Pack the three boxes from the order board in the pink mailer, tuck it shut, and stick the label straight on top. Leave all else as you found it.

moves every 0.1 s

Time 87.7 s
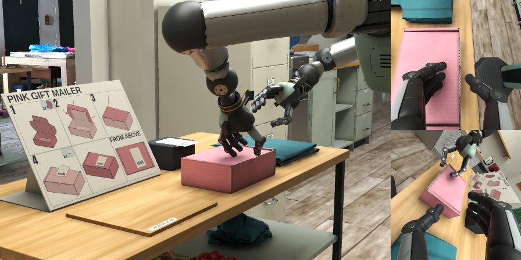C510 R553567694439540432434426516047t500467645i523531647m500532647r477532647e669504731 L534585645532582547578506437038t500527644i523473646m500472647r477468646e498503540

R487496501500503501500i500491500m500491500r500491500 L491486496502514504500t500507500i500494500m500494500r500497500e498485504
R484495501500505500500t500506500i500495500m500495500r500495500 L486482496503523507500t500511501i500490501m500491500r500490500e497478510
R483495501500505500500t500506500i500495500m500495500r500495500 L482483497503530510500t500513501i500488501m500489500r500486500e497477517
R483495502500505500500t500503500i500499500m500499500r500499500 L480484498503535512500t500513500i500487500m500489500r500486500e499474525
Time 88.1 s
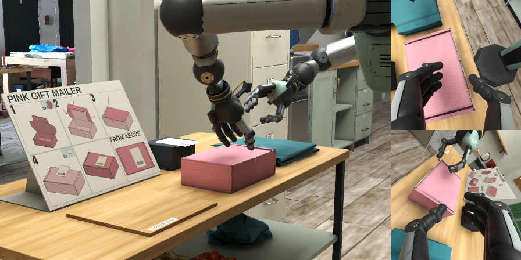C510 R546566695435539435436426520034t500473645i523525646m500525647r477525647e666506731 L528578644538584539553515417055t500536645i523465647m500464647r477462647e498494544

R482496503500505500500t500504499i500498500m500497500r500498500 L480487497503537512500t500513500i500488500m500488500r500487500e499474527
R482496502500505501500t500502500 L482488496504537511500i500491500e502473528
R483498501500505501500t500502500m500499500 L485491495504537511500r500496500
R482498501500505500500t500506498i500497499m500497499r500497499 L487492494504537512500r500500499
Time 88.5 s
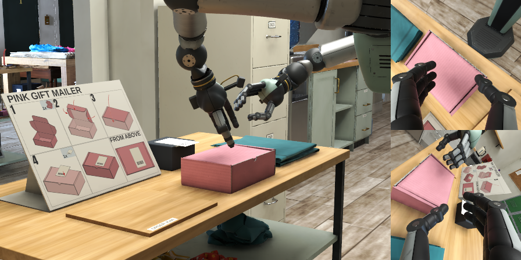C510 R538565696430539440438426525028t500476645i523523646m500522647r477523647e662507732 L520573642541589522496525403077t500548645i523453647m500453647r477450647e498483555

R481500502500506500500t500501500i500501500m500499500r500499500 L489495493503537512500r500502500
R481500502501506501500t500504499i500498500m500497500r500498500 L490496494504537512500e508475526
R482500501500505500500t500499501i500499501m500500501 L490496494504537512500r500501500e509475523
R482500501500505500500 L490495493504537512500e510476521
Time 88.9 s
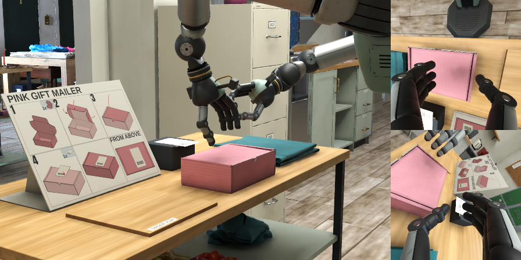C510 R529565698425539446440426530023t500479644i523521646m500520647r477521646e657509732 L515571640532595507441525423079t500549645i523452647m500452647r477452647e501472565

R482502502500505500500m500501500 L490496494504537512500
R482504501500505500500t500499500 L490496494504537512500
R483507501500504501500 L491496495504537512500
R484508501500503501500 L491497496504537512500
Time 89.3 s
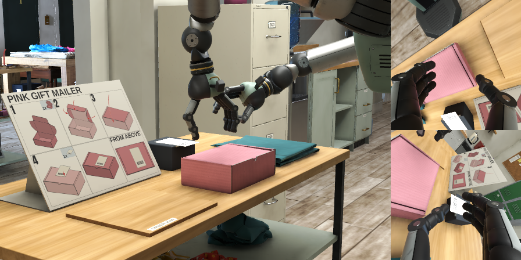C510 R521568699422538451442426534025t500478645i523521647m500521647r477520646e651513731 L511569637516599499406515470079t500549645i523452647m500452647r477452647e505463570

R485508501501503500500r500501500 L491497497504537512500e509483508
R485509501501503500500 L492497497504537512500e505490502
R485510501500503500500 L492497497504536511500e501494496
R485510501 L492497497504535511500e498499492
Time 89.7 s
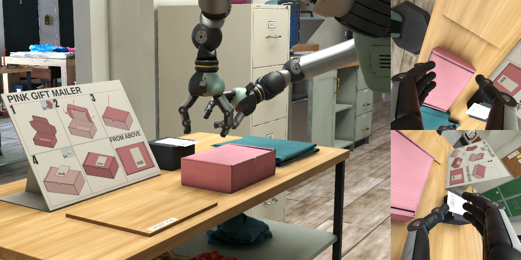C510 R514572700420538454444426536026t500478645i523521647m500521647r477521646e645516730 L506568637498600502403498526079t500549645i523452647m500452647r477452647e507458570

R487507500500502500500 L493497497504530510500e497502491
R491505500 L495498497503522507500e498502493
R495502500 L497498498501512504500
hold
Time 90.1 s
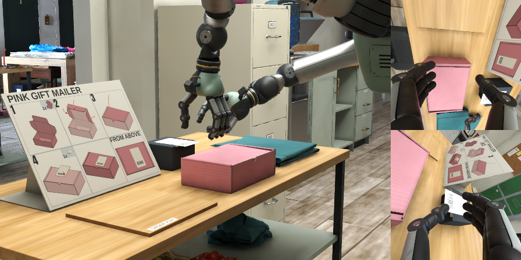C510 R510575701419538456444426537026t500478645i523521647m500521647r477521646e641518729 L503568636489599508418486556079t500549645i523452647m500452647r477452647e507457566

hold
hold
R498505497501501502500t500501500i500499500m500499500r500499500
R495511495502501503500
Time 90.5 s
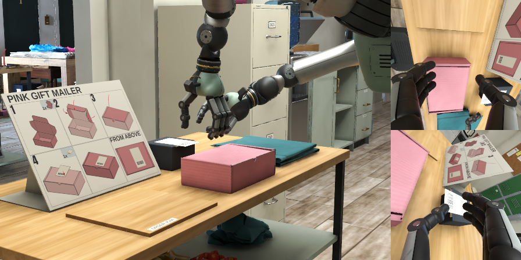C510 R509576701418538456445425537026t500478645i523521647m500521647r477521646e640519729 L503568636488599508419486556079t500549645i523452647m500452647r477452647e507457567

R492517494503500504500
R490519494504500505500
R489519492504500505500
R488515492503501504500t500501500i500497500m500498500r500499500
